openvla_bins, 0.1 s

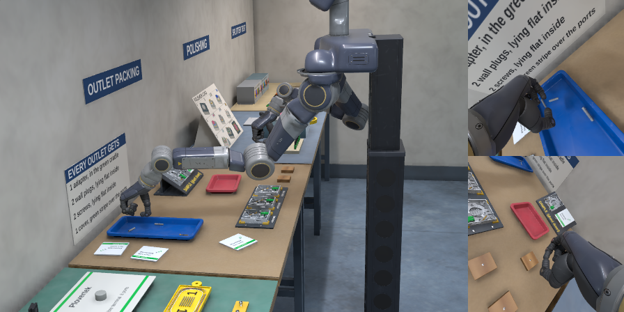R 117 -45 2392, 4 96 28, -95 12 -29, 0, tips 18 39 106, 20 51 108, 6 43 69, -10 41 61, -21 40 55. L -315 199 1893, 4 96 28, 95 4 -30, 12, tips 18 -27 107, 18 -64 108, 6 -44 74, -10 -40 66, -22 -39 60. Base. Camera 756, -4 -96 -28

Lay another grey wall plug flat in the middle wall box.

128 128 128 128 128 128 0 128 128 128 128 128 128 128 128 128 128 128 128 128 128 128 121 130 130 127 134 130 22 128 127 128 128 128 128 128 128 128 128 128 128 128 128 128 128 128 128
